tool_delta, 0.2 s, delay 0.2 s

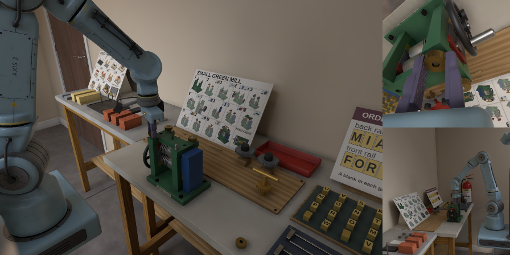R -131 337 704, 0 100 0, -43 0 90, 23. Base. Camera 1369, 0 42 91, 100 1 0

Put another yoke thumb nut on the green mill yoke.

R493496499500501596477 B500500500
